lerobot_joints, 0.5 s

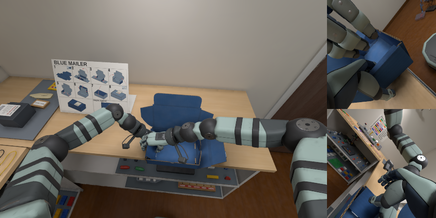R joints 89 24 67 102 13 -7 -101, 411 95 932, 0 32 -95, 1 95 32, 40, tips 13 12 105, 18 64 105, 3 66 105, -11 64 102. L joints 60 36 110 82 64 -2 -139, 474 104 836, -1 4 -100, -6 100 4, 52, tips 13 -7 104, 18 -72 105, 3 -72 105, -11 -74 102. Torso joints 782. Base. Head 6 49. Camera 130 10 1513, 66 7 -75, 11 -99 0
{"right_j1.pos": 89.2, "right_j2.pos": 23.7, "right_j3.pos": 66.9, "right_j4.pos": 102.5, "right_j5.pos": 12.8, "right_j6.pos": -6.7, "right_j7.pos": -101.2, "right_grip.pos": 50, "right_thumb_x.pos": 12.8, "right_thumb_y.pos": 12.0, "right_thumb_z.pos": 104.7, "right_index_x.pos": 18.0, "right_index_y.pos": 63.8, "right_index_z.pos": 105.3, "right_middle_x.pos": 3.1, "right_middle_y.pos": 65.7, "right_middle_z.pos": 105.3, "right_ring_x.pos": -10.8, "right_ring_y.pos": 64.0, "right_ring_z.pos": 102.5, "left_j1.pos": 60.2, "left_j2.pos": 35.9, "left_j3.pos": 109.6, "left_j4.pos": 82.5, "left_j5.pos": 63.8, "left_j6.pos": -2.4, "left_j7.pos": -139.3, "left_grip.pos": 65, "left_thumb_x.pos": 12.5, "left_thumb_y.pos": -7.0, "left_thumb_z.pos": 104.5, "left_index_x.pos": 18.2, "left_index_y.pos": -71.8, "left_index_z.pos": 105.3, "left_middle_x.pos": 3.0, "left_middle_y.pos": -71.9, "left_middle_z.pos": 104.8, "left_ring_x.pos": -10.6, "left_ring_y.pos": -73.8, "left_ring_z.pos": 102.0, "t1.pos": 782.1, "forward.pos": 0.0, "left.pos": 0.0, "turn_left.pos": 0.0, "pan.pos": 6.0, "tilt.pos": 48.5}

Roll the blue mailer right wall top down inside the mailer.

{"right_j1.pos": 96.7, "right_j2.pos": 41.8, "right_j3.pos": 65.7, "right_j4.pos": 108.7, "right_j5.pos": 14.1, "right_j6.pos": -17.0, "right_j7.pos": -102.4, "right_grip.pos": 55, "right_thumb_x.pos": 12.8, "right_thumb_y.pos": 11.0, "right_thumb_z.pos": 104.7, "right_index_x.pos": 17.7, "right_index_y.pos": 67.4, "right_index_z.pos": 104.6, "right_middle_x.pos": 3.2, "right_middle_y.pos": 67.4, "right_middle_z.pos": 104.8, "right_ring_x.pos": -10.2, "right_ring_y.pos": 67.8, "right_ring_z.pos": 101.9, "left_j1.pos": 60.2, "left_j2.pos": 35.4, "left_j3.pos": 108.9, "left_j4.pos": 81.8, "left_j5.pos": 64.0, "left_j6.pos": -1.4, "left_j7.pos": -139.2, "left_grip.pos": 69, "left_thumb_x.pos": 13.0, "left_thumb_y.pos": -6.7, "left_thumb_z.pos": 104.3, "left_index_x.pos": 16.6, "left_index_y.pos": -74.1, "left_index_z.pos": 105.6, "left_middle_x.pos": 2.9, "left_middle_y.pos": -75.9, "left_middle_z.pos": 106.9, "left_ring_x.pos": -10.5, "left_ring_y.pos": -72.2, "left_ring_z.pos": 102.0, "t1.pos": 779.6, "forward.pos": 0.0, "left.pos": 0.0, "turn_left.pos": 0.0, "pan.pos": 6.0, "tilt.pos": 48.5}
